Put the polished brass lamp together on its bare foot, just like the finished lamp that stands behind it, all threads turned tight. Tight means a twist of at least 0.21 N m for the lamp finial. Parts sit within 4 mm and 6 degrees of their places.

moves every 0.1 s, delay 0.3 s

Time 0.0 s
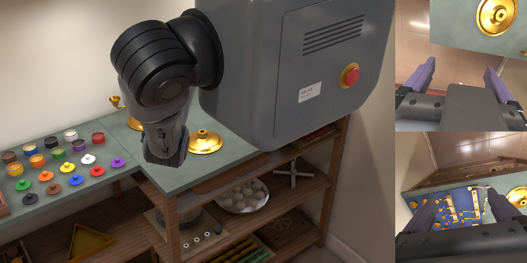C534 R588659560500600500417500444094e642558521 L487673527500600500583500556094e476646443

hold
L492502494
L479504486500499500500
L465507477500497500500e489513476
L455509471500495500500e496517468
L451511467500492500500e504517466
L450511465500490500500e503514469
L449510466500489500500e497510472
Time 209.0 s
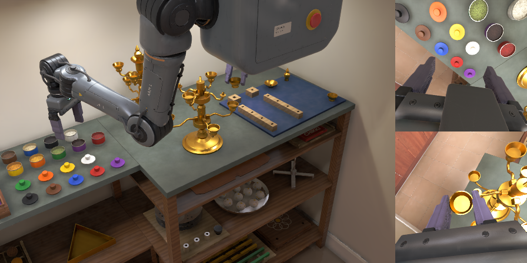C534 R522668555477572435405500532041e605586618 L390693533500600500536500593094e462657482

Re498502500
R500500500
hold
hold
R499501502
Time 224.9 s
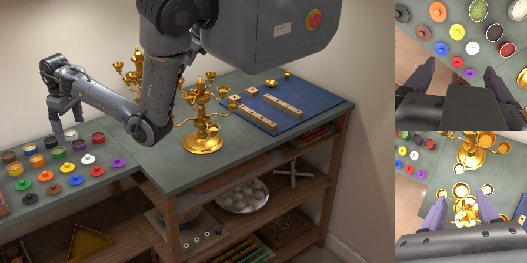C534 R483659573457588517540502591054e558580617 L390693533500600500536500593094e462658482

R540519541492515497500
R540521540491516496500e555505497
R540521540491517496500e550503494
R539521540492517496500e543503492
R540522539492517496500
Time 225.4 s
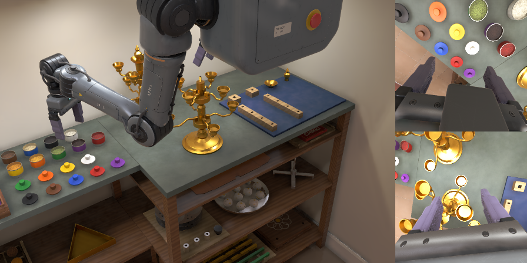C534 R501664592463592514558510581072e586583621 L390693533500600500536499593094e462658482

R539521539493517496500
R540522540493517495500
R539521540494518495500
R539521540494518495500
R540521539495518495500e512500495
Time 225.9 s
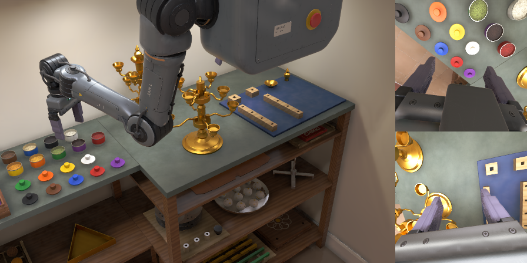C534 R523675613474596509581516556072e610585616 L390693533500600500536499593094e462657482

R540521539495518495500
R539522540495518495500
R539523539496517494500
R537525538497517494500
R536529536497517494500
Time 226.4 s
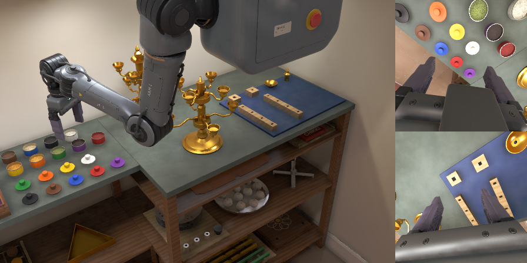C534 R545687635486599505596513523072e618586613 L390693533500600500536499593094e462657482

R533533533498514495500
R528535529499510496500
R522538522500507498500
R515538516500504499500
R509532509500502499500
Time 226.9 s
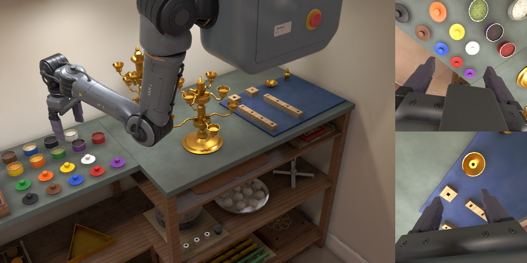C534 R565703656497600500600503492072e613592614 L390693533500600500536500593094e462657482

R503523505
R501512502
hold
hold
hold
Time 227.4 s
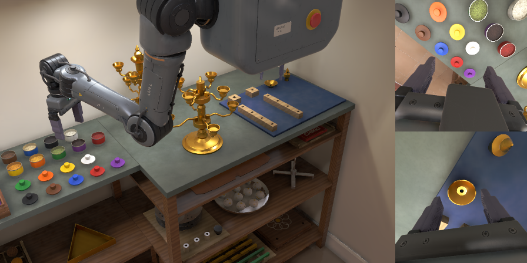C534 R573721663499600499599500484072e602603614 L390693533500600500536500593094e462657482

R501507499e496501501
R501514499
R500515499
R500511500
R500506501501499500500
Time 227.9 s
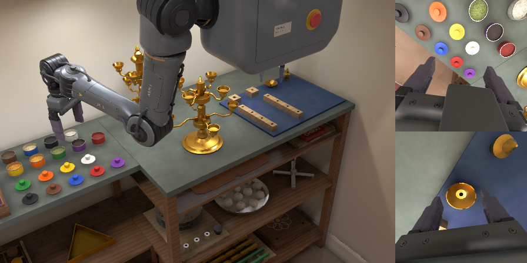C534 R573724663500600500599500484072e601604614 L390693533500600500536500593094e462657482

R500502500
hold
R500500500500501500460
R500500500500500500460
R500500500500500500460
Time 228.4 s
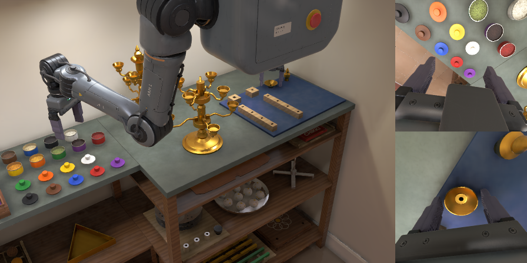C534 R573728663500600500599500485072e598607614 L390693533500600500536500593094e462657482

hold
R500500500500500500460
R499500500500500500490
R500500500500500500490
R500500500500500500490
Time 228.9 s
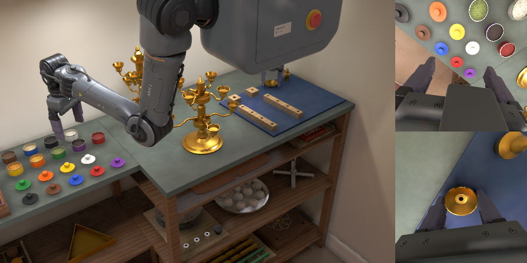C534 R573728663500600500599500484057e598607614 L390693533500600500536500593094e462658482

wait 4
R498487498
R495473493500499500500
R489464485500496500500
R481463474499492500500
R474464464499486500500
R470466459499480500500
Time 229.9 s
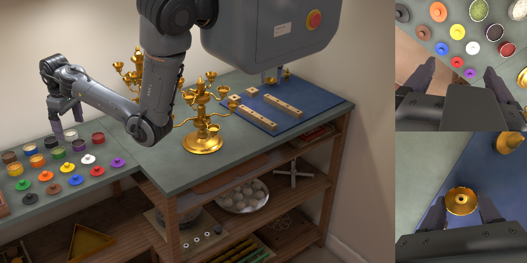C534 R572722662500600501599500485057e602603614 L390693533500600500536500593094e462657482

R468469457499475500500
R468471456500472500500
R468472455500471500500e493486505
R468473455499472499500
R467473456499472499500
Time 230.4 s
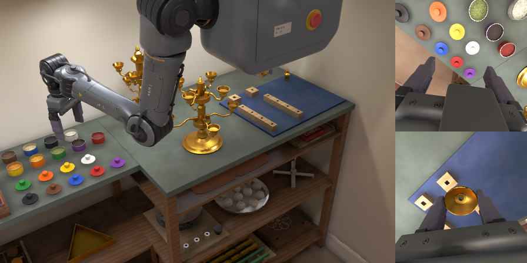C534 R558703643500600500599500516057e612591614 L390693533500600500536499593094e462657482

R466473455499472500500
R467473455499472500500
R468473456499472500500
R467473456500472500500e461485508
R467472455500472500500e452475507
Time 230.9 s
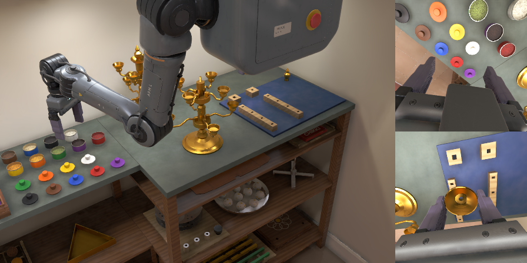C534 R540687618500600500576500565057e606586618 L390693533500600500536500593094e462658482

R467472455499472500500e448467504 Le500499500
R468473456499472500500e447467499
R468474455499475500500e444467493
R467475455499479500500e444473488
R468478457500485500500
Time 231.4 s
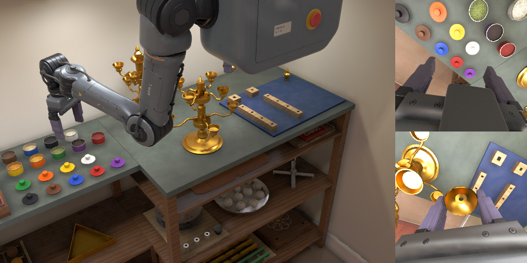C534 R522672594500600500532500595057e583575621 L390693533500600500536500593094e462657482

R471483460500490500500e453484483
R478492470e463482483
R486500481e476491488
R494503491
R498501497
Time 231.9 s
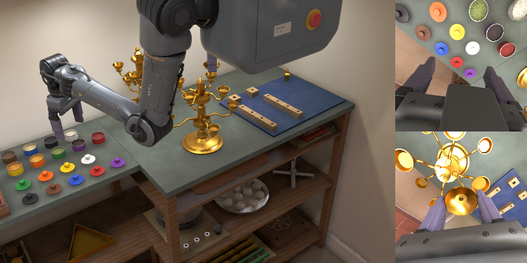C534 R504660570500600500497500600057e554561615 L390693533500600500536500593094e462658482

hold
hold
hold
R498501500
R496501500
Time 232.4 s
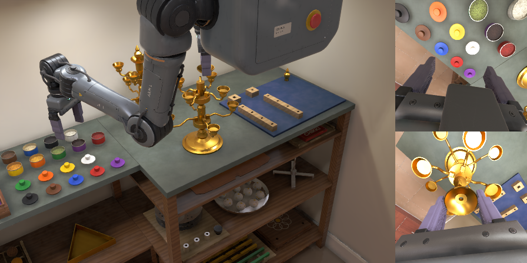C534 R501660565500600500496500600057e547559612 L390693533500600500536500593094e462658482

R495501500
R495501500
R496501500
R496501500
R496501500
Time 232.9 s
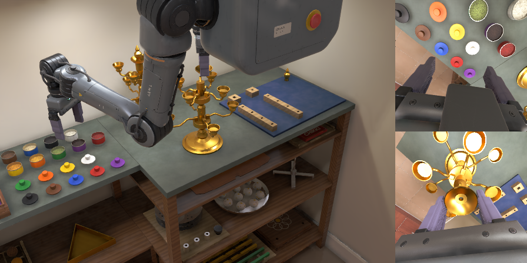C534 R499660565500600500496500600057e546560611 L390693533500600500536500593094e462658482

R496501500500500501500
R496502500
R497503500
R498503500
R499503500
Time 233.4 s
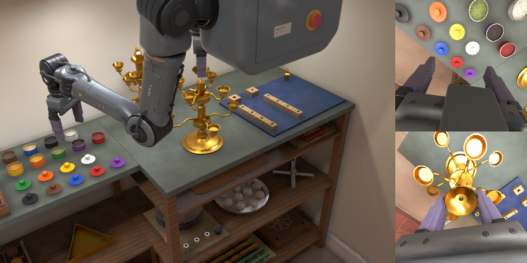C534 R497661565499600500496500600057e545560611 L390693533500600500536500593094e462658482

R500502500
R500502500
R500504500
R500505500
R501505500
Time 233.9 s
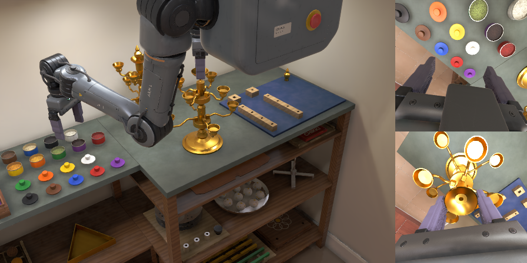C534 R496663565499600500496500600057e544561611 L390693533500600500536500593094e462658482

R500505500
R500505500
R500505500
R500505500
R500504500
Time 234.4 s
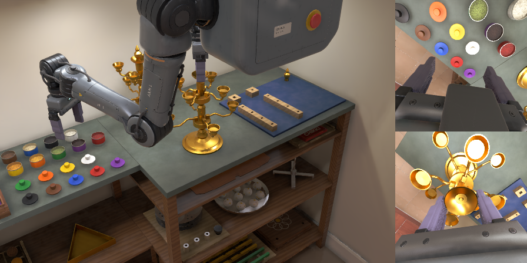C534 R496666565499600500496500600057e543563611 L390693533500600500536500593094e462658482

R500502500
hold
hold
R500501500500500500513
hold
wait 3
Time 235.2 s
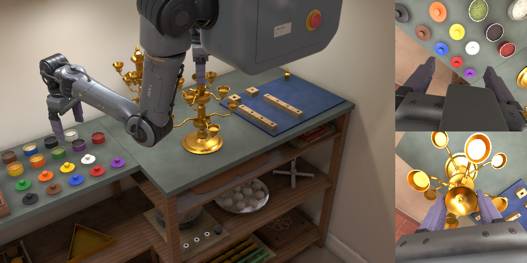C534 R496668565499600500496500600057e543565611 L390693533500600500536500593094e462658482

hold
R500496500
R500489500
R502483503
R506480508
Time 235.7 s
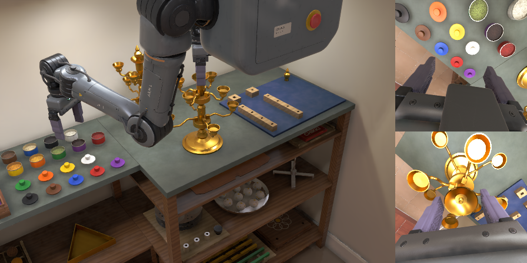C534 R496668565499600500496500600070e543565611 L390693533500600500536500593094e462658482

R515485517500500499472
R524493528
R531503536500501500500e545496516
R535510541
R536514543500502500500
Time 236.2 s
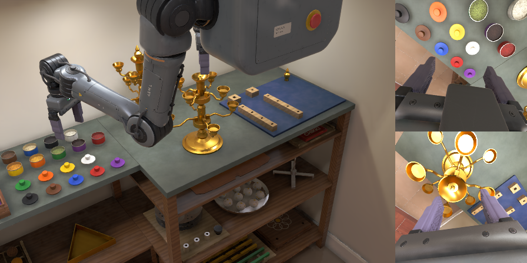C534 R501660570500600500496500600070e549560613 L390693533500600500536499593094e462658482

R536517543500503500500
R536519543
R536519542501502500500e544508501
R536519542501503500500e545511499
R536519542500503500500e547519497
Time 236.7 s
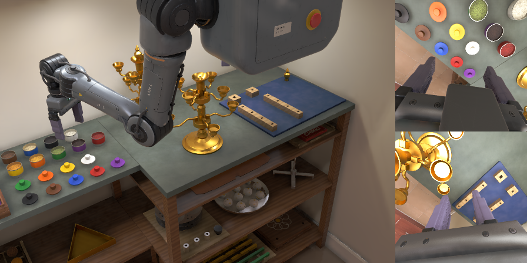C534 R520666593499600500500500600042e577562620 L390693533500600500536499593094e462657482

R536520542500503499500e542517495
R536520542e538518493
R535519542501502500500e534518491 Le500502501
R536519543501503500500
R535519542500503500500
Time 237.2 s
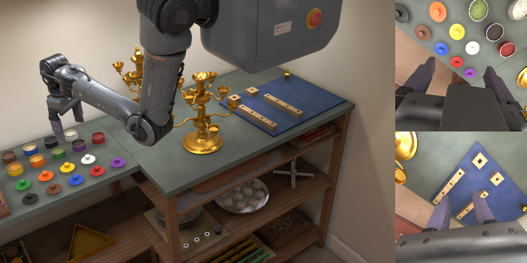C534 R540677616500600500504500600042e602569619 L390693533500600500536499593094e462657482

R535518542500503500500e519513493 Le500500500
R535519542501503500500
R536519542501503500500
R536519543500502500500
R536520542500502500500
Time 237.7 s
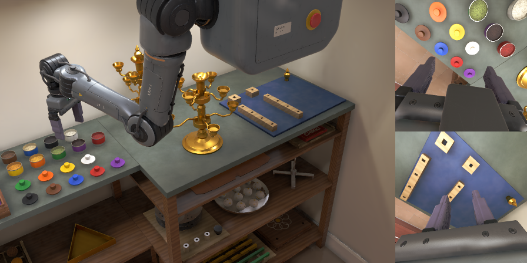C534 R560688639500600500510500600042e616577615 L390693533500600500536499593094e462657482

R535520541501502500500
R535521541501502500500
R533522540
R530523537501501500500
R523522528
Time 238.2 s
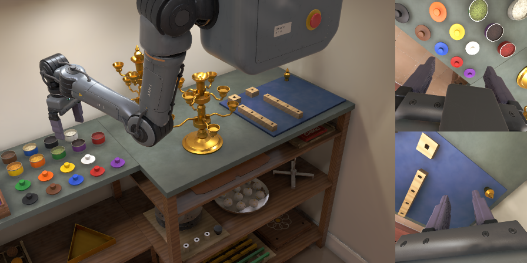C534 R580699662500600500514500599042e616583614 L390693533500600500536500593094e462658482

R515519518
R507514510
hold
hold
hold
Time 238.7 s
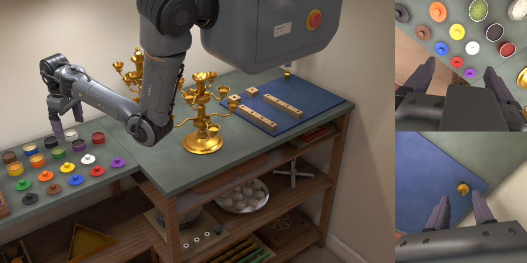C534 R593710678499600500515500599042e603595617 L390693533500600500536500593094e462658482

hold
R501501499502512501500
R501501499505525503500
R502501498507535505500
R501501499508543508500
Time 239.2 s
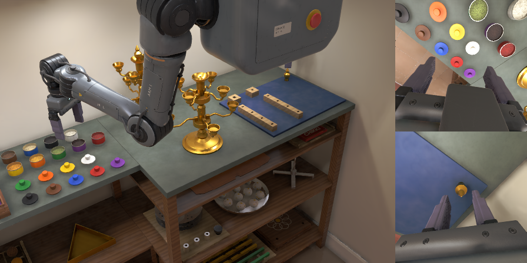C534 R593711678499600501517499598042e602596617 L390693533500600500536500593094e462658482

R500501500508544510500
R500500500507541510500
R500500500505532509500
R500501499503522507500
R502503496502512504500
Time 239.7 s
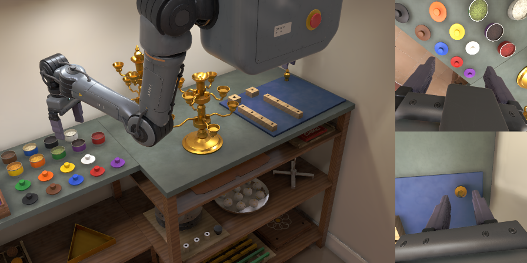C534 R594712677493598518579495561042e617596611 L390693533500600500536499593094e462658482

R503506494501505502500
R502512497
R499518503
R497521505
R497521505
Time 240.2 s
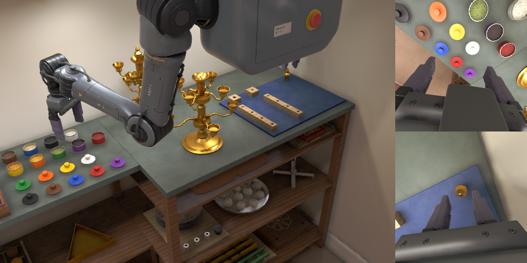C534 R595714676491597525594500535042e625597607 L390693533500600500536500593094e462658482

R498518504
R498514503500500500460
R500508502500500500460
R501503501500500500460
R500500500
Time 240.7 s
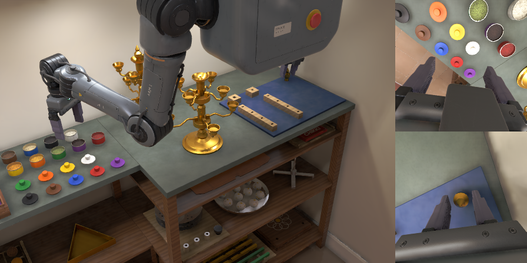C534 R593724678490597524593500535042e617604609 L390693533500600500536500593094e462658482

hold
R500500500500500500473
hold
hold
hold
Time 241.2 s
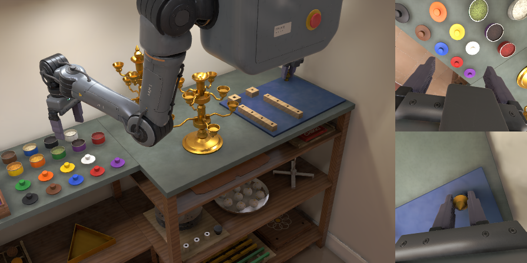C534 R593725679490597524593500536026e615606609 L390693533500600500536500593094e462658482

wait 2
R498487498
R495475494500499499500
R488467487500497499500
R479466476499494499500
R472467467498489499500
R468470462498485498500
R465473459497480497500
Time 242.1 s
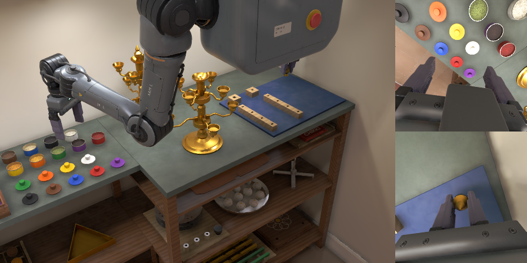C534 R590716676491597524593499537026e622599608 L390693533500600500536499593094e462658482

R463475457497476497500
R463476457497474497500
R463477456497473497500
R463477456497473498500e493492506
R463477457497474499500
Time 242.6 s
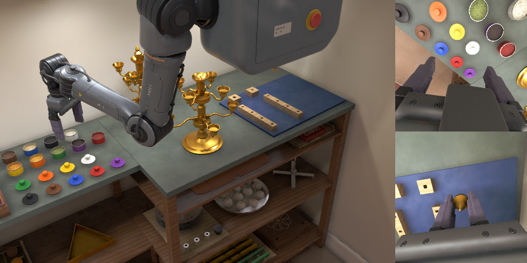C534 R573700655489598518576497564026e630590606 L390693533500600500536500593094e462658482

R463477457497474500500
R463478456497473500500
R463478456498473500500
R463477457498474501500
R463477457498474502500e474494513
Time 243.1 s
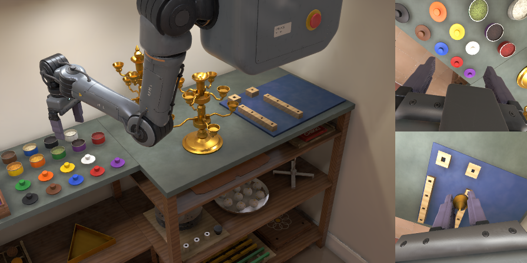C534 R553687631486599507536499593026e627587608 L390693533500600500536500593094e462658482

R464477457498474502500
R464477457498474502500
R463477456498474503500
R463477457499474504500
R463477457499475504500
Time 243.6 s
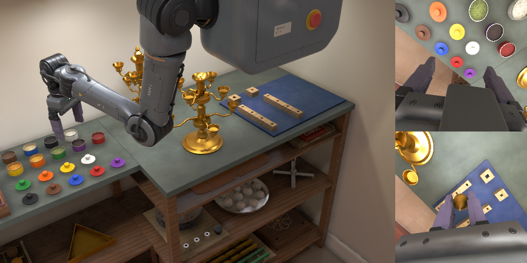C534 R533675607483598496486502599026e614585615 L390693533500600500536500593094e462657482

R464478457499479504500
R464480457499483504500e453491505
R465483459499489502500e449493502
R468487463500493501500e452497499
R476495472e463500497
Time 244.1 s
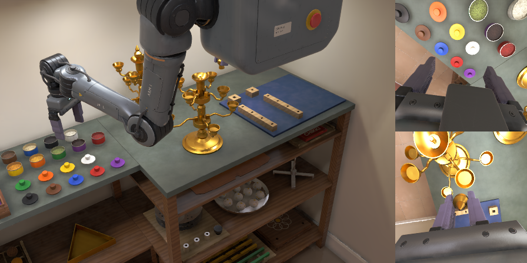C534 R512662583481597485442501582026e592583621 L390693533500600500536500593094e462657482

R485502483500499501500e478503497
R493503492e492503499
hold
hold
hold
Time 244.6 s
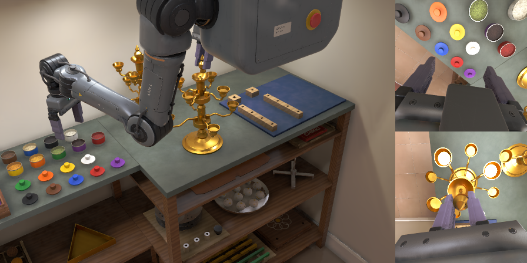C534 R497658566481597483432500574026e569581620 L390693533500600500536500593094e462657482

R500500500
R499501499500500499500e494495499
R497502499501500498500e491492499
R496503499e489493498
R497504498e494495499
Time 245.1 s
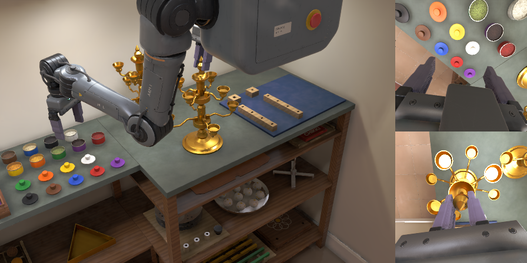C534 R497658565481597483433500574026e569582620 L390693533500600500536500593094e462657482

R499503499e496498499
R500503500e500500500
R500503500e500500500
R500502500
R500502500
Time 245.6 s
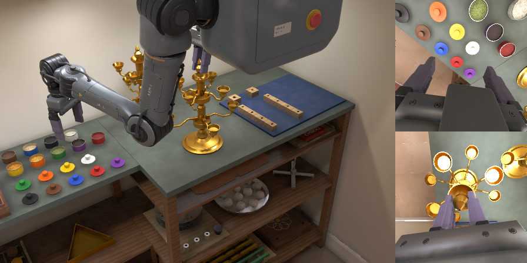C534 R495660564482597484433500574026e565579619 L390693533500600500536500593094e462657482

R500503500
R500503500
R500502500
R500500500
hold
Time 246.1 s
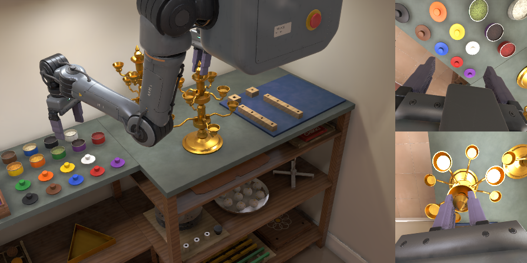C534 R495662564482597483433500574026e565579619 L390693533500600500536500593094e462658482

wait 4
R500500501500500500514
hold
hold
R500500500
R500500500502500498500
R501500500509500489500e461480490
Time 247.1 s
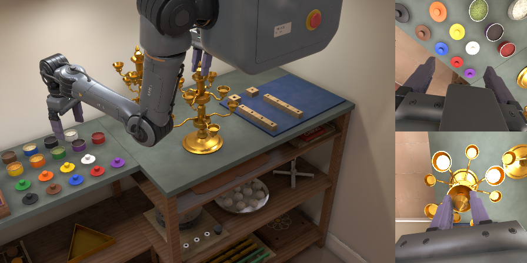C534 R495662564482597483433500574040e565580619 L390693533500600500536500593094e462658482

R501500501516497483500e433456475
R500500501514480488500e445444473
R501500502506462496500e475459482
R502500502501454499500
R500499500500452500500
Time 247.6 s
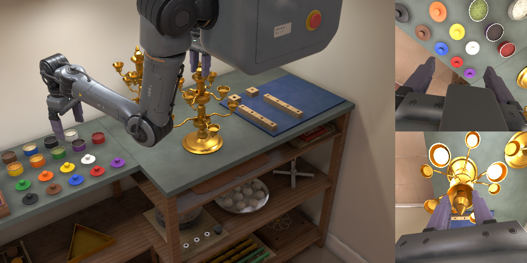C534 R495662564498600498428500569040e550570614 L390693533500600500536500593094e462658482

R499499499500452500500
R500500500500452500500
R500501500499452500500
R500500500500456500460e497490495
R500499500500473500500
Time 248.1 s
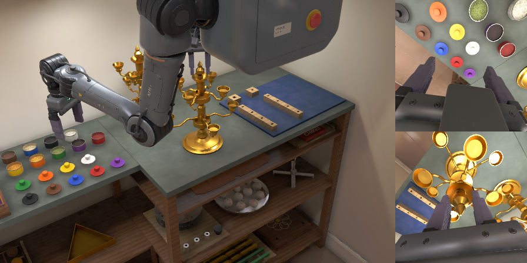C534 R496662565500600501401500489040e542557609 L390693533500600500536500593094e462658482

R500500500500490500500
R500500500
hold
hold
hold
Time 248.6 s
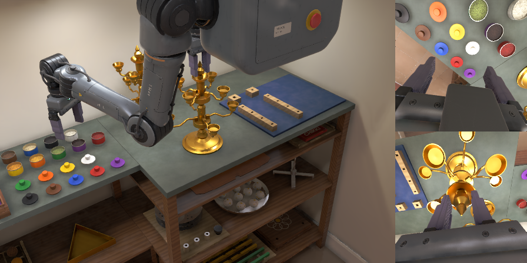C534 R496662565500600501419500441031e542554607 L390693533500600500536500593094e462658482

hold
R500500500500523500500
R500500500500546500500
R500500500500554500500
R500500500500554500500
R500500500500554501500e503510504
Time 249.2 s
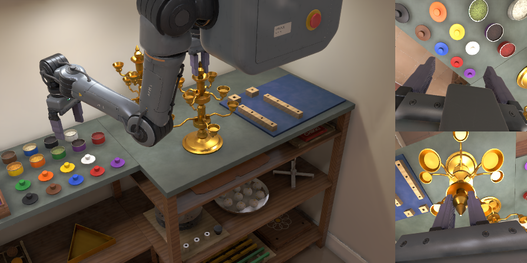C534 R496662565500600501408500462027e542554608 L390693533500600500536500593094e462658482

R500500500500554501500
R499500500500554500500
R499500500500554500500
R499500500501554501500e501501501
R500500500501554501500e500493499
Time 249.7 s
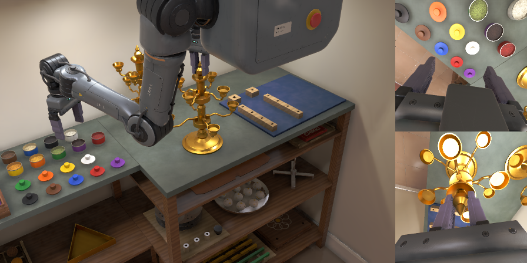C534 R496662565501600500419501559027e543561610 L390693533500600500536500593094e462657482

R499500501501554501500
R499500501501554500500e501504502
R499500501501554500500e498494498
R499500501501553500500
R500500501501554500500
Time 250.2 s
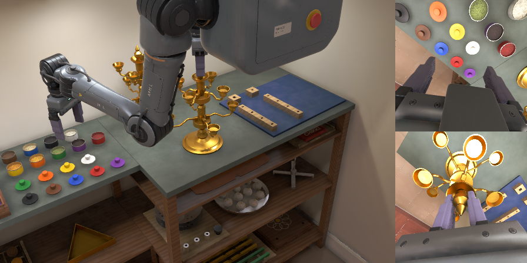C534 R496662565501600499509501600027e544563611 L390693533500600500536500593094e462658482

R500500501501554500500e500499500
R500500501501554500500e498493498
R500500501501554500500
R500500501500554500500e502506502
R500500501500554500500e499495498
